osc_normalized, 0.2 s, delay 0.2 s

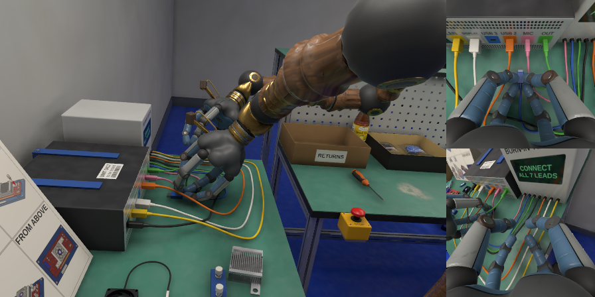R 672 -433 59, 63 54 -56, -18 -59 -78, 36, tips 0 -28 179, 28 0 179, 0 27 179, -27 0 179. L 707 -242 27, 62 -5 -78, 49 -76 44, 17, tips 0 19 179, 19 0 179, 0 -19 179, -19 0 179. Camera 745 492 454, -15 -91 -39, -99 13 8

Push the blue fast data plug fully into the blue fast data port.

[0.000, 0.000, 0.000, 0.000, 0.000, 0.000, 0.63, 0.000, 0.000, 0.000, 0.000, 0.000, 0.000, 0.000, 0.000, 0.000, 0.000, 0.000, 0.000, 0.002, -0.001, -0.028, 0.000, 0.000, 0.000, 0.94, 0.000, -0.007, 0.000, -0.017, 0.000, 0.001, 0.000, 0.010, 0.000, 0.008, 0.001, 0.000]
